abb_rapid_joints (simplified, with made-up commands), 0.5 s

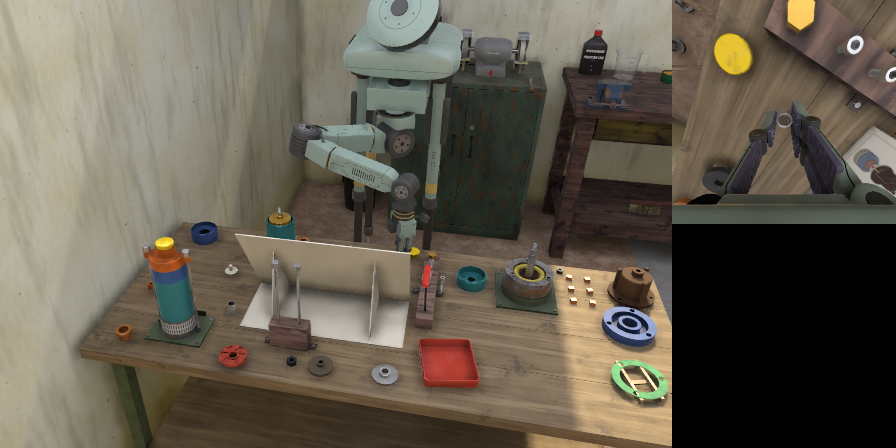R joints 52 102 -95 129 -83 79 -44, 591 81 59, 0 0 -100, 87 50 0, 18. Torso joints 618. Base. Camera 2136 208 1142, -83 -18 -53, -21 98 0
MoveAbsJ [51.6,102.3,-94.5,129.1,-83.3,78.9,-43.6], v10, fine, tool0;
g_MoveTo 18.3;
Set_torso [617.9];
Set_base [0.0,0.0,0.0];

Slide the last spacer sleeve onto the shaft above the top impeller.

MoveAbsJ [69.5,105.3,-85.1,127.2,-74.9,84.8,-62.1], v300, fine, tool0;
g_MoveTo 14.8;
